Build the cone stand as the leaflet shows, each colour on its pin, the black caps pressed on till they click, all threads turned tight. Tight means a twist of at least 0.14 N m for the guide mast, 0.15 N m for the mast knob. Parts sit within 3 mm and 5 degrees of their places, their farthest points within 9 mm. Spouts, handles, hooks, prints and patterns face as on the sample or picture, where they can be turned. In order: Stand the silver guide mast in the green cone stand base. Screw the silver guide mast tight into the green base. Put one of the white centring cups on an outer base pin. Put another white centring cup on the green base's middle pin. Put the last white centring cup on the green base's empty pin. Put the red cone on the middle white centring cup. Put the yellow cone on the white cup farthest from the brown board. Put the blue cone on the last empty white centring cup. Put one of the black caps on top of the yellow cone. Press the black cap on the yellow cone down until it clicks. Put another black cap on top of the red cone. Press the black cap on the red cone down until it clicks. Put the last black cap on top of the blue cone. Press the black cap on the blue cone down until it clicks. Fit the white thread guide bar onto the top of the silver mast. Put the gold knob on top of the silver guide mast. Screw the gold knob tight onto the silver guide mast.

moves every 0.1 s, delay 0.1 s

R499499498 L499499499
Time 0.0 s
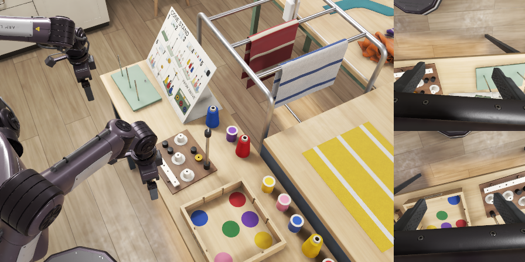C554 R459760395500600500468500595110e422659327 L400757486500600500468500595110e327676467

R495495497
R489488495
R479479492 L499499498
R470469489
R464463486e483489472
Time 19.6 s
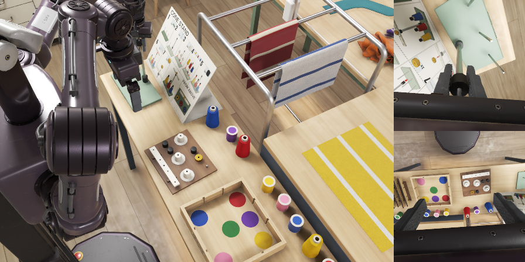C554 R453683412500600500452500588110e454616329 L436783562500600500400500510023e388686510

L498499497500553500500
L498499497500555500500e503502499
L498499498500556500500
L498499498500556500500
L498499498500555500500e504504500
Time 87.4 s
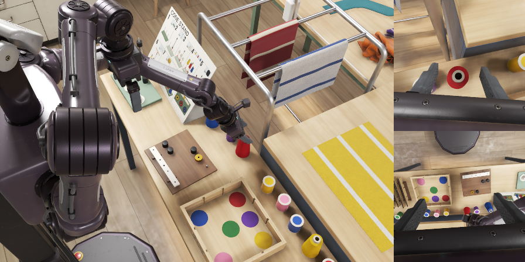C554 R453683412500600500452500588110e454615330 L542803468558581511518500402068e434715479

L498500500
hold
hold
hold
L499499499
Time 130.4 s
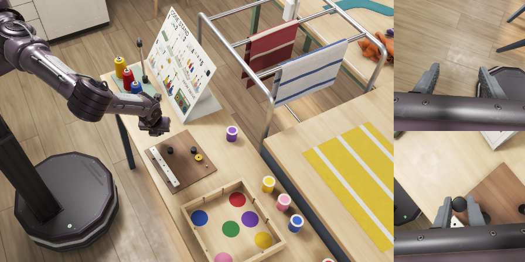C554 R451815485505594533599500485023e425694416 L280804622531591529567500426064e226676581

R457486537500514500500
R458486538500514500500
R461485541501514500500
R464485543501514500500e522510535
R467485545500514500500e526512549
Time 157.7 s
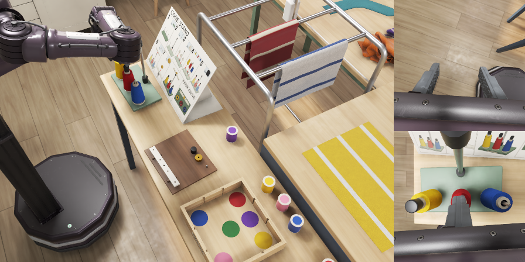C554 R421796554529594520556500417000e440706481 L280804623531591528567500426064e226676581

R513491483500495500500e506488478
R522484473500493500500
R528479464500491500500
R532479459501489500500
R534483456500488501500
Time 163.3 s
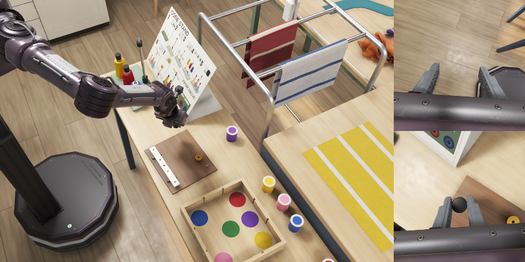C554 R469809491514594530591500458023e429696420 L281804623531591528567500426064e226676581

R458482541501516500500
R457482540501516501500e510501515
R457482540500516501500
R459481540500516500500
R459482540500516500500
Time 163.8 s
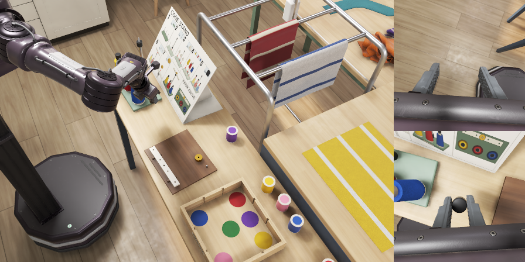C554 R446799514523594525574500432023e434697429 L281804623531591528567500426064e226676581

R461483537500516500500
R464484533500514500500
R473488525500511500500
R483492516500507500500e507502534
R492496506500504500500
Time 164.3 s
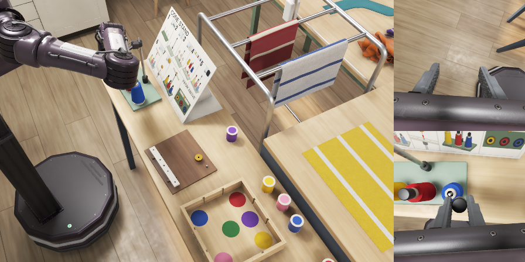C554 R430792530529594520557500418023e442701453 L280804623531591528567500426064e226676581

hold
R500500498
hold
hold
R502502503
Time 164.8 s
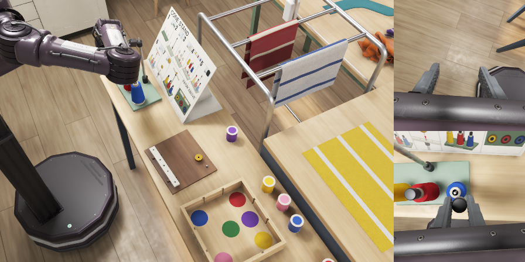C554 R429792530529594519556500417023e442701455 L280804623531591528567500426064e226676581

R504505506
R505506508501500501500
R505506507
R503507503
R501509500
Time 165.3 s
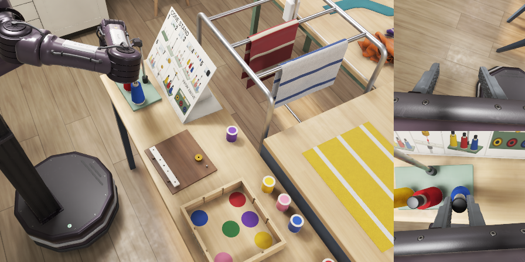C554 R431795534528594519556501417023e442703457 L280804623531591528567500426064e226676581

R500510499
R499510498
R499510498
R500508499
R500504499
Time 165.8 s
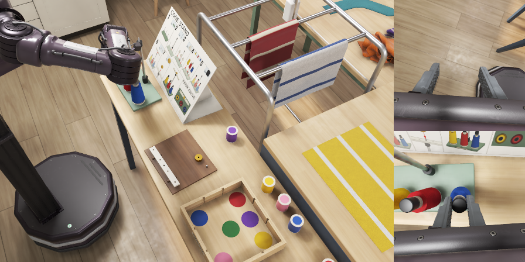C554 R431801535528594520556501417023e441705458 L280804623531591528567500426064e226676581

R500501498
hold
hold
R500501498500500500511
hold
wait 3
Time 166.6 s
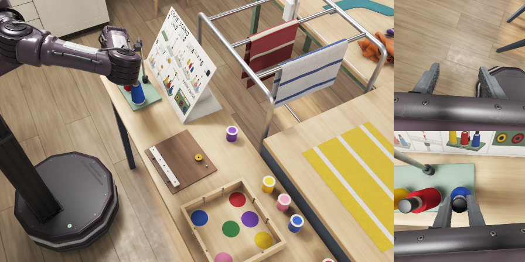C554 R431801534528594520556501417028e441706457 L280804623531591528567500426064e226676581

hold
R500495499
R499487499
R501483499
R503484500
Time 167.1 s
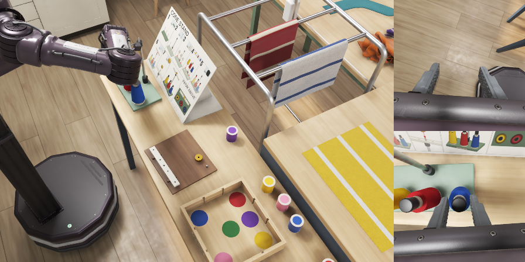C554 R431798535528594520556501417034e442704457 L280804623531591528567500426064e226676581

R503489501
hold
hold
R500499498
R500499498499500500466
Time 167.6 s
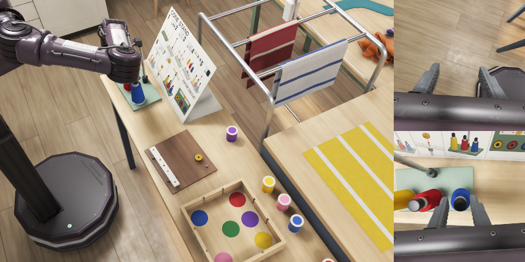C554 R432794535528594520556501417034e442703457 L280804623531591528567500426064e226676581

hold
hold
hold
hold
hold
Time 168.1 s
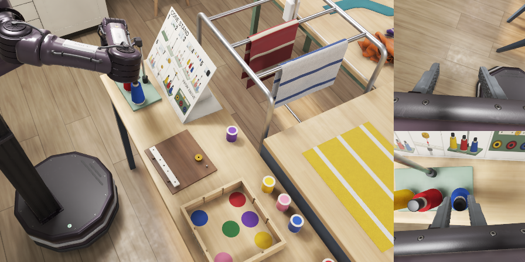C554 R432794535528594519556500417011e442703458 L280804623531591528567500426064e226676581

hold
hold
R500502499
R500505499
R499506498
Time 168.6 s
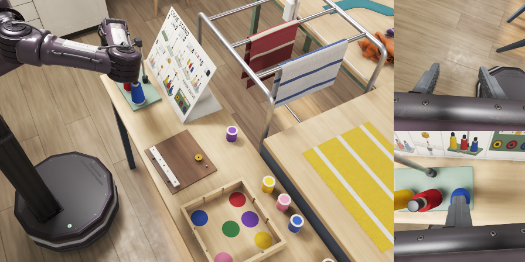C554 R432795535528594519556500417000e442703458 L280804623531591528567500426064e226676581

R500505498
R500503499
hold
hold
hold
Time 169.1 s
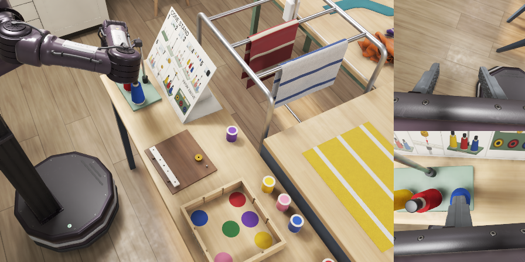C554 R432796535528594519556500417000e442704458 L280804623531591528567500426064e226676581

R500506498
R500510498
R500513498500500500500
R500517498
hold
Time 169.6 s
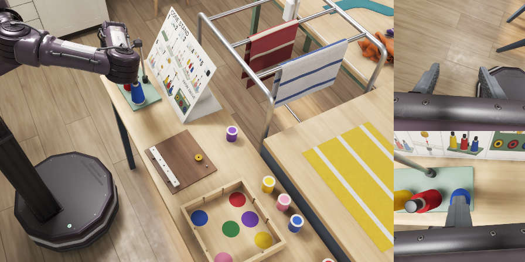C554 R432796535530593520556500417000e442704458 L280804622532590529567500426064e226676581

R500518498
hold
hold
R500510498
R500503498
R500502499
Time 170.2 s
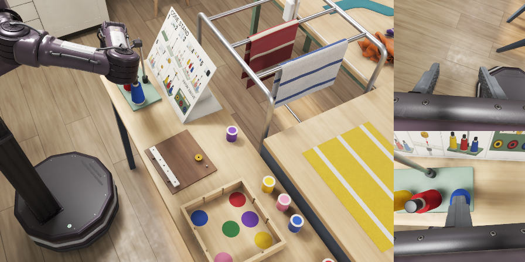C554 R432796535529594519556500417000e442704458 L280805622531591529567500426064e226676581

hold
R500502499501500500500
hold
hold
R501491497500501500538e501494500
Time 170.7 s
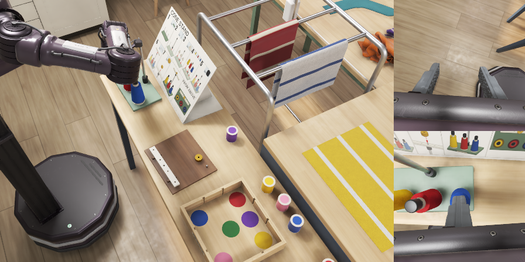C554 R432796535528594519556500417000e442704458 L280804623531591528567500426064e226676581

R503483491500504501500e501488496
R510489472499513503500
R515502451498523505500
R519509441498529506500
R520512438498530506500
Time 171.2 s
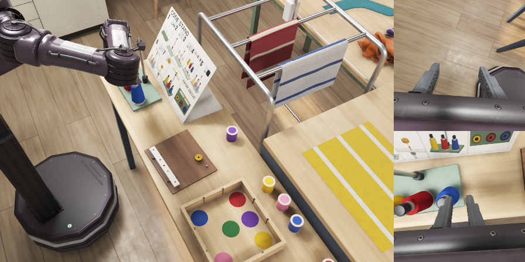C554 R437793521527596510533501406036e440700445 L280804623531591528567500426064e226676581

R521512439498530506500
R520512441499530507500
R520512442500530507500
R519512441501530506500
R519511441502530506500
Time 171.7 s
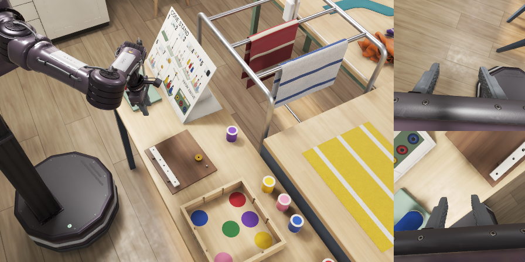C554 R449800488516599496476500403038e431696423 L280804623531591528567500426064e226676581

R519512441503530506500
R520512442504529506500
R519514445504529505500
R516522453504527504500
R512530464503522503500
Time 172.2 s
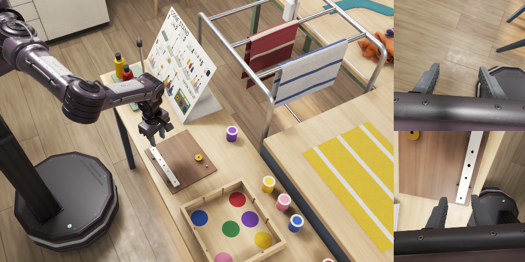C554 R460808457502600497427500432038e422692413 L281804622531591528567500426064e226676581

R507529480502514502500
R502522493501507501500
R499511499
hold
R498499499500500499500
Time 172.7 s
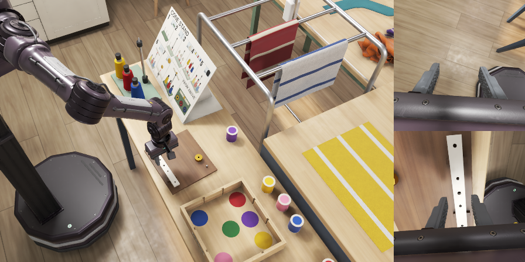C554 R463819449499600500415499447038e425695415 L281804623531591529567500426064e226676581

hold
hold
R500507500
R500515501
R499519501
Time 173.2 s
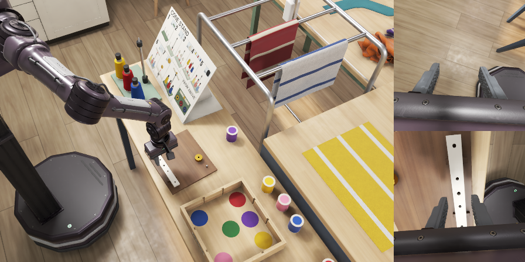C554 R462822449500600500415500447038e426697417 L281804622531591528567500426064e226676581

R499520501e509508512
R498516500
R500509500
R499504498500501500500
hold
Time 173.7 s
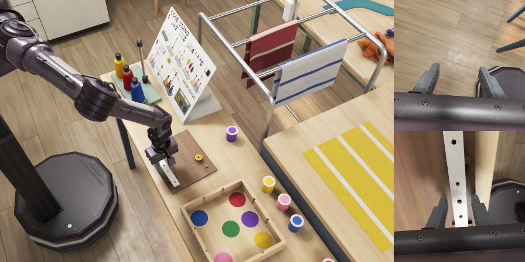C554 R462830449499600500415499447038e429700421 L281804623531591529567500426064e226676580

hold
R499500500500500500479
hold
hold
hold
hold
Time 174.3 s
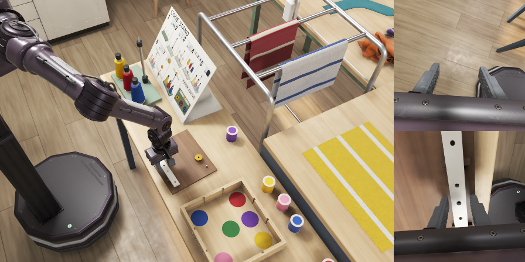C554 R462830449499600500415499447023e429700421 L281804623531591528567500426064e226676581

hold
hold
R499499500500500500491
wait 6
R499499500
hold
hold
R499488499
R499476501
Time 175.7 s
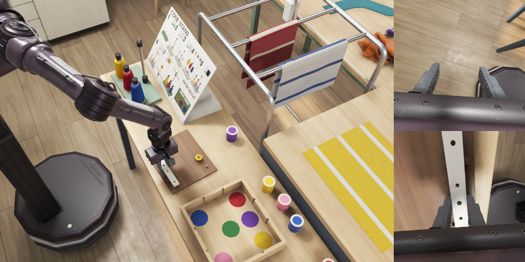C554 R462828450499600500415499447023e428699420 L281804623531591528567500426064e226676581

R496466510
R492461521
R489463535
R486470546
R484474552
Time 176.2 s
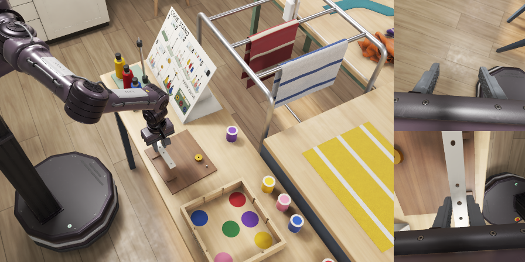C554 R458810464500600500415500447023e425694416 L280804622531591529567500426064e226676581

R484474552
R484474551
R484474550500501500500
R484473551
R483473551e519501535
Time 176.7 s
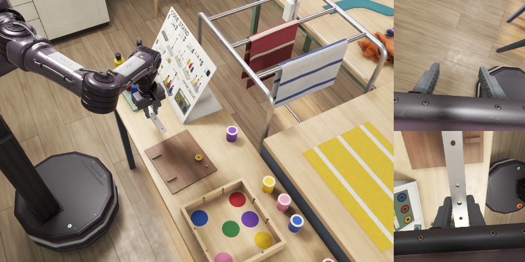C554 R449795493500600500414500448023e433697428 L281804623531591529567500426064e226676580

R484474551e519499540
R484474551e518495543
R484474551e516487546
R484473551500500501500e514475551
R484474550e509465554
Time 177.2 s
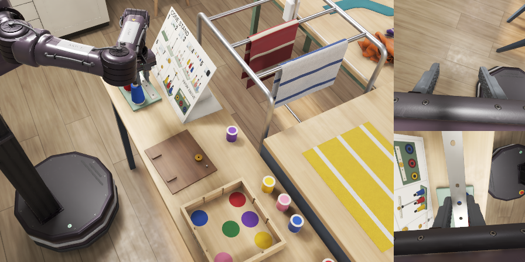C554 R440781522499600500414499448023e443690453 L281804623531591528567500426064e226676581

R484473550e503463555
R484472550501501500500e496462554
R485474549e491468552
R486475546e489479546
R486477541e486481542
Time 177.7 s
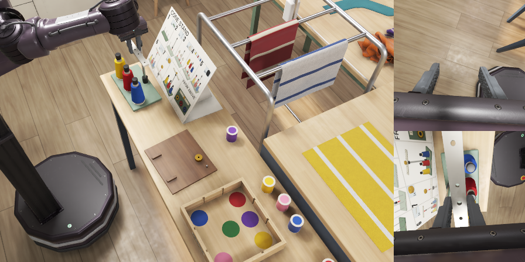C554 R432766550499600500414499449023e440672481 L280804623531591528567500426064e226676581

R490483530e487485532
R494489518
R497495507
hold
hold
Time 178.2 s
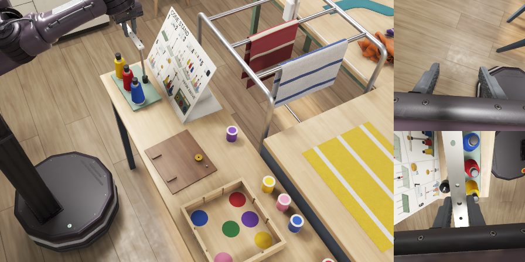C554 R429761560499600500414499449023e436668490 L280804623531591528567500426064e226676580

hold
hold
hold
R507502500
R514505502
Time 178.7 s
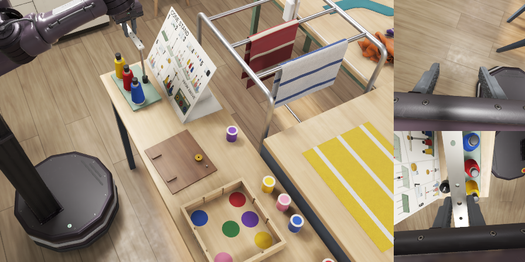C554 R430762560499600500414499449023e436668490 L280804623531591528567500426064e226676580

R516506502499501500500
R514506502
R508506501
R502507499
R500508498
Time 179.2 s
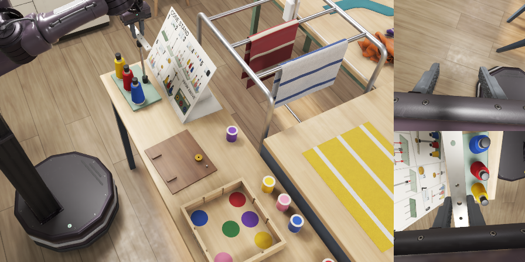C554 R436766562499600499414499450023e436671492 L281804623531591528567500426064e226676580

R500509498
R500509498
R500508499
R500508499
R500507498
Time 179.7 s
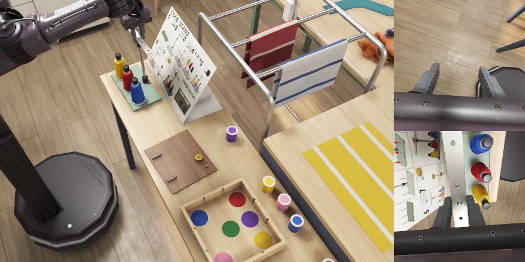C554 R436771562499600499414499450023e436674493 L280804623531591528567500426064e226676580

R499504498
hold
hold
hold
R500500498500500500513
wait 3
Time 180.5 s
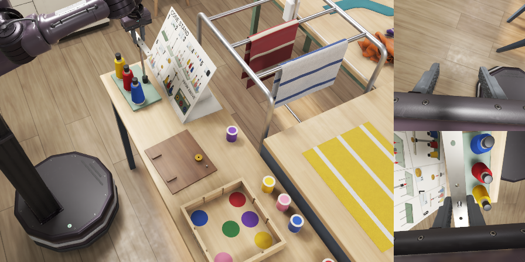C554 R436772562499600499414499450023e437674493 L280804623531591528567500426064e226676580

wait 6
R500499498
hold
hold
hold
R501488497
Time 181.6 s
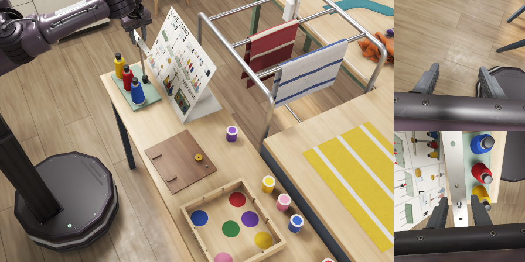C554 R436772562499600499414499450036e437674493 L280804623531591528567500426064e226676580

R503477494500500500506
R511474480500499500500e503483480
R519478463e507485466
R526492452e509494457
R530508447501499500500e509504454
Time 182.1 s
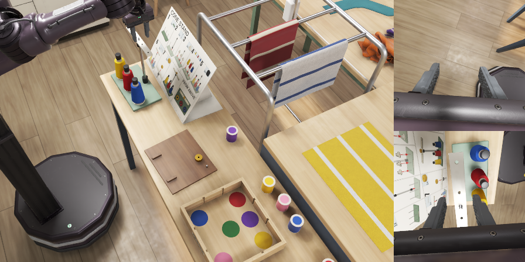C554 R442761551500600499414499449042e440668478 L280804623531591528567500426064e226676581

R531515445e506506456
R531515446500499500500
R530516447
R530516447
R529518447500499500500
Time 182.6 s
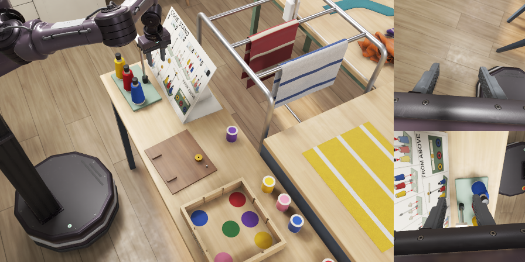C554 R459770522499600500415499448042e441673453 L280804623531591528567500426064e226676581

R529520447
R529523448500499500500e495522469
R529525450e495524474
R528529450500499499500e494522478
R527530452e495518485
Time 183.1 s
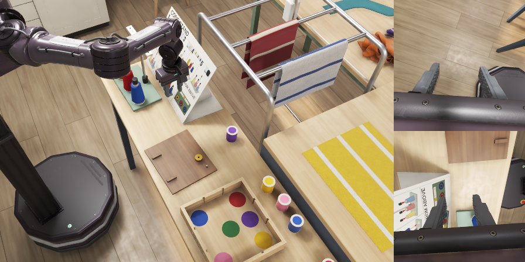C554 R476783494499600500416499446042e438684437 L281804623531591528567500426064e226676581

R525532453500499499500e497517491 Le500500500
R525534456e500514498
R524538456500499500500e502516505
R524539460e504520511
R520542465500499499500
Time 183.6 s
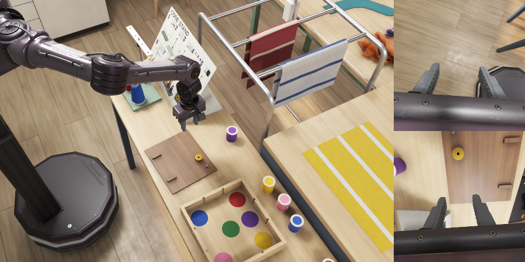C554 R490802469499600500417499444042e438693436 L281804622531591528567500426064e226676581

R515541472
R508533484
R502523495
R499511500
R499502500
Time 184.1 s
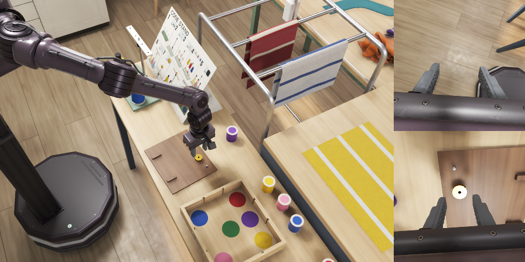C554 R496821459499600500417500444042e439703444 L281804622531591529567500426064e226676581

hold
hold
hold
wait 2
R499499501
hold
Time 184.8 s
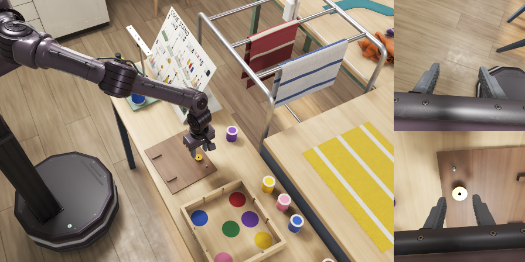C554 R496821459500600500417500444042e439703444 L281804623531591528567500426064e226676581

hold
hold
R498507499
R498515499
R498519500
